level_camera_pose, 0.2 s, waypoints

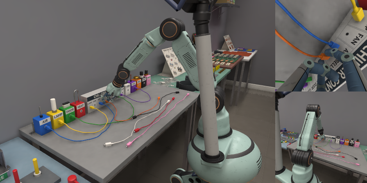R -185 493 1168, -44 85 29, -71 -52 47, 28, tips 0 28 102, 16 9 147, -17 10 147. Base. Camera 1354, 0 34 94, 100 -1 0
R454623542456585529429448547028t500500500i500500500m500500500 B500500500

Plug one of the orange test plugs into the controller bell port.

R456624540460587527428451549028m499500500
